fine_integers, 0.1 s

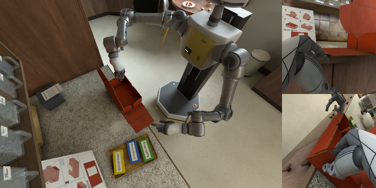R 669 -146 950, 29 3 -96, -5 100 1, 0, tips 18 48 133, 16 68 135, 7 48 68, -11 46 60. L 614 242 873, 33 -75 -58, -85 3 -52, 43, tips 12 -10 134, 16 -92 136, 7 -47 80, -11 -43 72. Base. Camera 845 403 1647, -29 -44 -85, -83 55 0
66925,-14630,94997,-687,28488,310,0,1820,4807,13327,1643,6839,13472,723,4846,6769,-1124,4644,5998,61430,24196,87281,15730,-20868,13154,4319,1192,-996,13398,1643,-9182,13562,671,-4687,8027,-1078,-4334,7153,0,0,0

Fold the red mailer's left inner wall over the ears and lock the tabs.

66936,-14640,95009,-683,28497,323,0,1721,6210,12729,1860,5407,13031,719,4852,6766,-1124,4653,6035,61103,23313,90280,15764,-20879,13120,4364,1208,-937,13396,1597,-9244,13559,693,-4688,8046,-1080,-4355,7082,6,-7,0
